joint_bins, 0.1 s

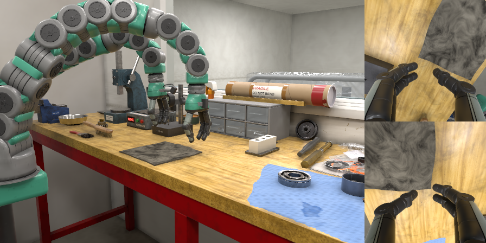R joints 43 12 -8 17 14 25 -41, 563 -545 959, 0 0 -100, 100 7 0, 29, tips 0 -24 145, 12 23 147, -12 23 147. L joints -36 21 -7 3 9 34 74, 549 -348 989, 1 -6 -100, -92 -39 1, 30, tips 0 24 146, 12 -23 147, -12 -23 147. Camera -130 -1280 1198, 64 75 -18, 76 -65 -1

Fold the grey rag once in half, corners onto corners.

129 128 127 128 130 127 142 60 128 128 128 128 128 128 128 128 128 125 130 130 126 124 128 118 61 128 128 128 128 128 128 128 128 128
